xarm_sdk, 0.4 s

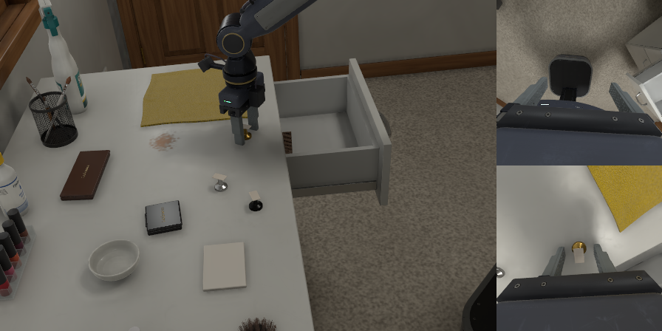R 423 -661 774, 0 0 -100, -97 -23 0, 50. L 371 -71 1051, 0 0 -100, 0 -100 0, 110. Camera 1157 100 1473, -55 -58 -60, -67 73 -9
right.set_servo_cartesian([423.0, -660.8, 774.3, -179.9, 0.1, -76.6])
right.set_gripper_position(388)
left.set_servo_cartesian([370.9, -70.8, 1051.0, -179.9, 0.1, 0.0])
left.set_gripper_position(850)

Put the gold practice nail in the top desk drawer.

right.set_servo_cartesian([422.9, -661.2, 773.8, -179.9, 0.1, -76.6])
right.set_gripper_position(148)
left.set_servo_cartesian([370.9, -70.7, 1051.0, -179.9, 0.1, 0.0])
